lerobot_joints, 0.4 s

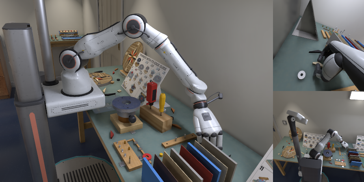R joints 37 54 83 -78 49 119, 556 -544 830, 15 -16 -98, -42 -90 8, 1, tips 24 49 155, 26 80 157, 9 62 98, -14 58 87, -31 57 78. Torso joints 574. Base. Camera -112 -1015 1434, 43 80 -41, 89 -45 4
{"j1.pos": 37.2, "j2.pos": 53.6, "j3.pos": 83.0, "j4.pos": -78.0, "j5.pos": 49.4, "j6.pos": 118.6, "grip.pos": 0, "thumb_x.pos": 24.4, "thumb_y.pos": 48.7, "thumb_z.pos": 154.9, "index_x.pos": 25.9, "index_y.pos": 79.6, "index_z.pos": 157.3, "middle_x.pos": 9.3, "middle_y.pos": 61.7, "middle_z.pos": 97.5, "ring_x.pos": -13.9, "ring_y.pos": 57.8, "ring_z.pos": 86.6, "little_x.pos": -30.6, "little_y.pos": 57.0, "little_z.pos": 78.3, "t1.pos": 573.7, "forward.pos": 0.0, "left.pos": 0.0, "turn_left.pos": 0.0}

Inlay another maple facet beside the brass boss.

{"j1.pos": 37.0, "j2.pos": 49.4, "j3.pos": 85.0, "j4.pos": -76.2, "j5.pos": 50.7, "j6.pos": 115.4, "grip.pos": 0, "thumb_x.pos": 24.5, "thumb_y.pos": 51.4, "thumb_z.pos": 153.7, "index_x.pos": 26.4, "index_y.pos": 76.7, "index_z.pos": 155.9, "middle_x.pos": 9.2, "middle_y.pos": 61.6, "middle_z.pos": 97.4, "ring_x.pos": -14.0, "ring_y.pos": 58.0, "ring_z.pos": 86.2, "little_x.pos": -30.1, "little_y.pos": 57.0, "little_z.pos": 78.3, "t1.pos": 573.9, "forward.pos": -0.1, "left.pos": 0.0, "turn_left.pos": 0.0}
